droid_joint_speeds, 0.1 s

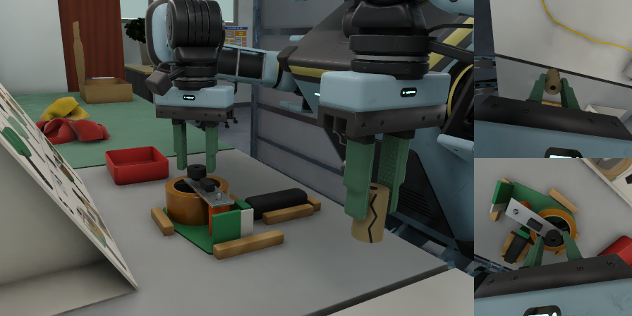R joints 134 12 -81 96 -82 99 -146, 473 8 90, 0 1 -100, 78 -63 0, 38. L joints 154 70 -93 126 -69 102 -27, 397 314 131, 1 0 -100, 100 7 1, 29. Torso joints 259. Base. Camera 656 579 279, -39 -87 -29, -91 40 1

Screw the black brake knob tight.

[-0.09, 0.01, 0.01, 0.01, -0.04, -0.02, -0.53, 1.00, 0.00, 0.00, 0.00, 0.00, 0.00, 0.00, 0.00, 1.00, 0.001, 0.000, 0.000, 0.00]
